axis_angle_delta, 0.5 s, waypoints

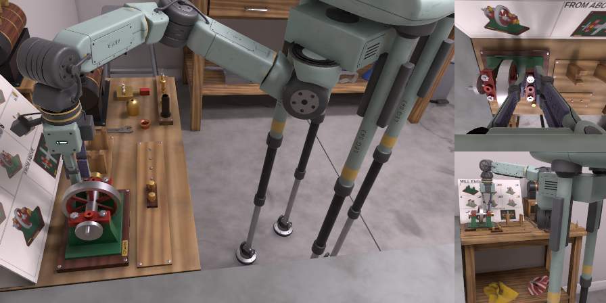R 774 -133 117, 0 0 -100, -54 -84 0, 15. Base. Camera 955 425 666, -56 -51 -65, -73 68 9

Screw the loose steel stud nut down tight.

position: 0.1 0.3 -0.1; rotation: 0.00 0.00 1.00 48.9; gripper: 1.7
base: 0.0 0.0 0.0
